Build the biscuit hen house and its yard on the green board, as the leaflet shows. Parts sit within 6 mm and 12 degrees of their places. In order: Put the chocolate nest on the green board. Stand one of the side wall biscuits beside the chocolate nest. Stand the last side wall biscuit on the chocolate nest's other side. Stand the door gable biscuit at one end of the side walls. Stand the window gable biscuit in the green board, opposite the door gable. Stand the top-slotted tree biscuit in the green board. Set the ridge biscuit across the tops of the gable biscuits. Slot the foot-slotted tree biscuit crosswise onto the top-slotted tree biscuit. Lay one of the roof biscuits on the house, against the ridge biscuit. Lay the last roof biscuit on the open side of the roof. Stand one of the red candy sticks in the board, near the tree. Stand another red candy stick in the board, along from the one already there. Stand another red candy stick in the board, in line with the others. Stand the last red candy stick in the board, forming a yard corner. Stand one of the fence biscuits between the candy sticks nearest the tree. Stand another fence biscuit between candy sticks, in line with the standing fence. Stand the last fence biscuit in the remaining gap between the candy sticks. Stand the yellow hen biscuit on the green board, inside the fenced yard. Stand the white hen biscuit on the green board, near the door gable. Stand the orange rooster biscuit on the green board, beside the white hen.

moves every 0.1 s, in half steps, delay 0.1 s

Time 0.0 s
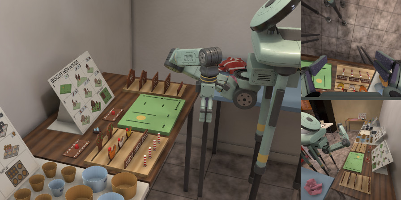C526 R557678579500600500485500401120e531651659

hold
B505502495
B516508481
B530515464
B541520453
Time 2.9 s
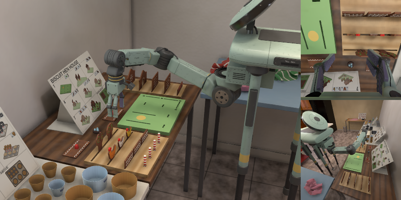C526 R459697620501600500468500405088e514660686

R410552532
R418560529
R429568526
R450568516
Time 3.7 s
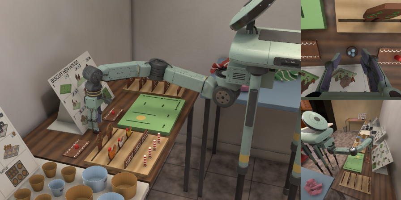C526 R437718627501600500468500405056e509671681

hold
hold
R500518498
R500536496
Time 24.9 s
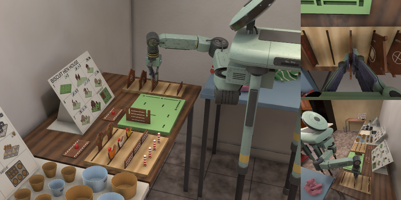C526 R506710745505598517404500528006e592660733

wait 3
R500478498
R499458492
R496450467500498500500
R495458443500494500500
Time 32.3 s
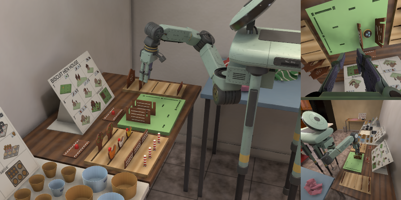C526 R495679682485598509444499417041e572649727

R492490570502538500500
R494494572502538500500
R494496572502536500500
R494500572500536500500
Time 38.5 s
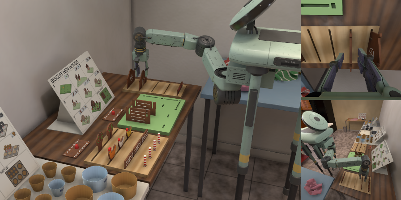C526 R488705751505599517404500528040e574657730

R500500500500500500503
R500502500
R500504500
hold
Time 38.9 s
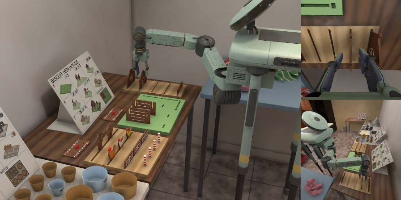C526 R488705751505599517404500528045e574657731

hold
hold
R500498500500500500497
R500498500500500500494
R498496500
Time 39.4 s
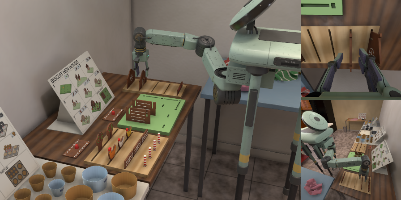C526 R488705751505599517404500528042e574657731

R498498500500500500497
hold
R500502500500500500497
hold
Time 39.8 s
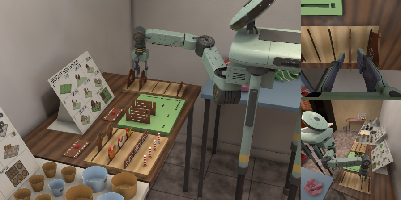C526 R488704751505599517404500528035e574657730

R502502500
hold
R500502500
hold
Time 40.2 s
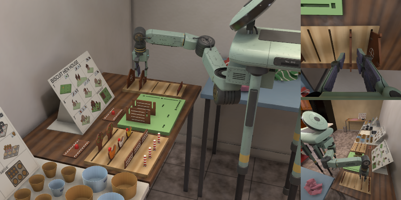C526 R488705751505599517404500528033e574657731

hold
R500498500500500500503
R500496500500500500506
hold
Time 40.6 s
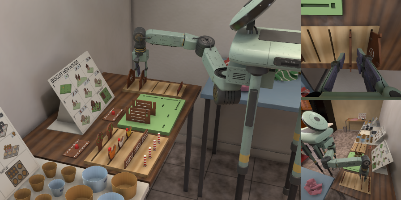C526 R488705751505599517404500528037e574657730

R500498500500500500503
R500500500
R500502500500500500503
hold
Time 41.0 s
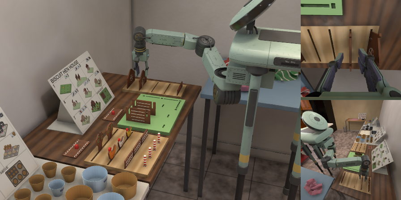C526 R488704751505599517404500528043e574657730

R500502500
hold
hold
R500500500500500500497
R500498500500500500494
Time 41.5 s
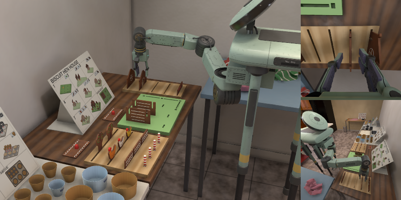C526 R488705751505599517404500528045e574657730

hold
R500498500500500500497
hold
R500500500500500500497
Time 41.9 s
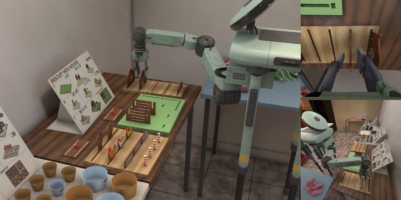C526 R488705751505599517404500528036e574657730

R500502500
hold
R500502500
hold
hold
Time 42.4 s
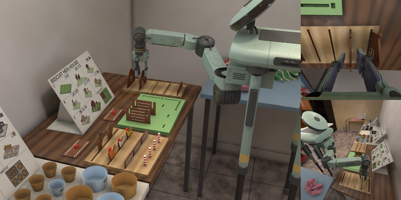C526 R488705751505599517404500528033e574657730

R500500500500500500503
R500498500500500500506
hold
R500496500500500500503
R500498500
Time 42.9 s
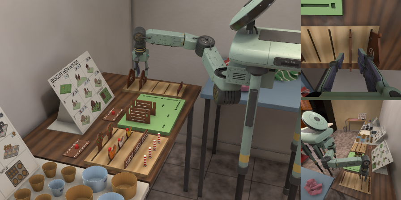C526 R488705751505599517404500528039e574657730

R500502500500500500503
hold
hold
R500502500
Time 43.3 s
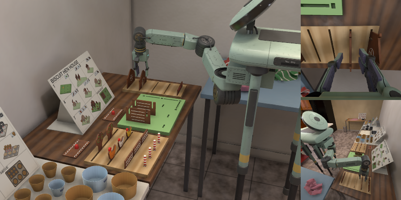C526 R488705751505599517404500528045e574657730

hold
hold
hold
R500498500500500500497
R500496500500500500494
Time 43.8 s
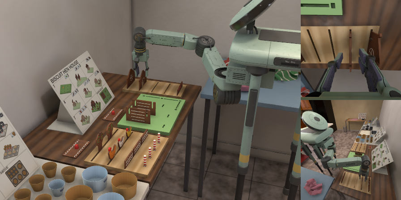C526 R488705751505599517404500528045e574657730

hold
R500498498500500500497
R500500500
R500502500500500500497
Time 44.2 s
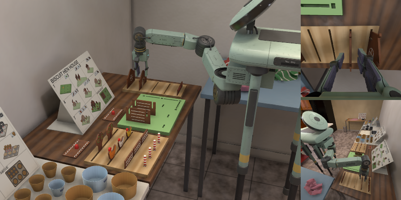C526 R488704751505599517404500528036e574657730

hold
R500502500
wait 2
R500500500500500500503
R500498500500500500506
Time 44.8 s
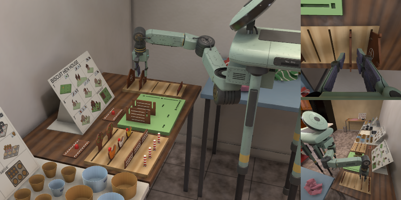C526 R488705751505599517404500528033e574657730

hold
R500498500500500500503
hold
R500500500500500500503
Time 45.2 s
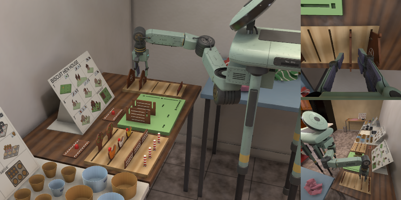C526 R488704751505599517404500528042e574657730

R500502500
hold
R500502500
hold
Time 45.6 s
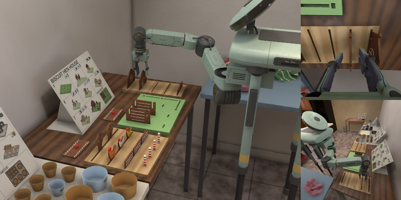C526 R488705751505599517404500528045e574657730

hold
R500500500500500500463
hold
hold
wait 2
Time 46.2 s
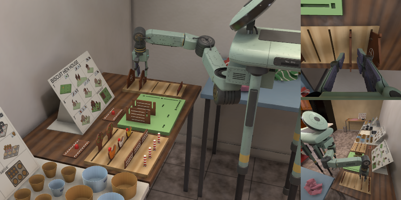C526 R488705751505599517404500528031e574657730

hold
hold
hold
hold
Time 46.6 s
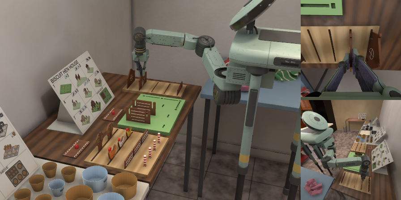C526 R488705751505599517404500528006e574657730

hold
R500478498
R501456492
R504442464
R508444432
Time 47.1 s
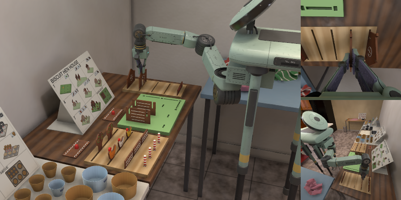C526 R488697747505599517404500528006e574653729

R509454410
R512464399
R512474397
R511476393
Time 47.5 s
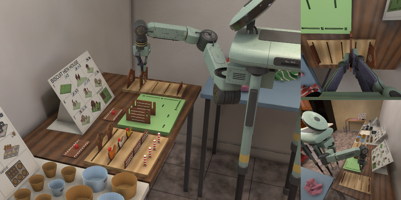C526 R490689727504598517404499528006e575647726

R511478393
R513478393
R513478391498502500500
R511478393e469498490
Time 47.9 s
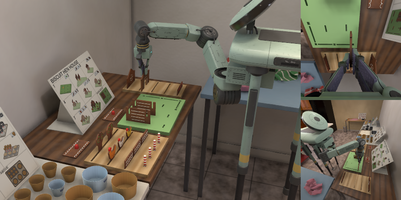C526 R493684703504598517404499529006e574641723

R511478393e461502491
R511478393
R511478393
R511478391e448494476
